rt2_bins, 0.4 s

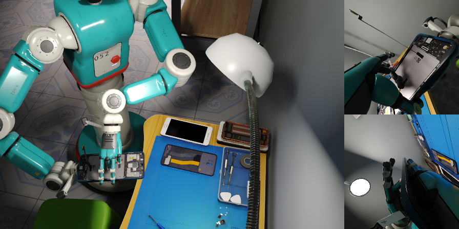R 369 -175 168, 28 37 88, 52 72 -47, 19, tips 36 69 49, 17 95 63, 3 101 67, -11 96 64, -26 81 56. L 365 -166 129, 17 -13 -98, -76 61 -21, 52, tips 10 5 77, 17 -90 69, 3 -24 68, -9 -86 72, -14 -26 39. Camera 756 -271 782, -50 39 -77, 62 79 0

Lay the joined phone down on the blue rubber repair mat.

0 128 128 128 128 128 128 175 128 127 129 128 128 128 127 128 128 127 129 127 129 128 129 127 129 128 136 150 129 55 128 128 128 128 128 128 128 127 127 128 128 128 128 128 128
